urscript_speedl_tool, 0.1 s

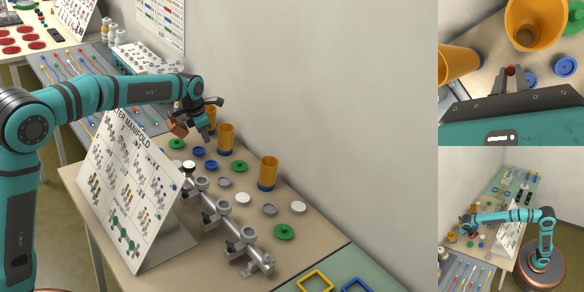R -1 853 1169, 29 95 11, 35 0 -94, 19. Base. Camera 901, 3 61 80, 100 -5 0

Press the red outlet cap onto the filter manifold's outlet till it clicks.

speedl(in_tool([0.025, 0.263, -0.077, -0.42, 0.01, 1.31]), a=5)
rq_move(234)
set_base([0.000, 0.000, 0.00])
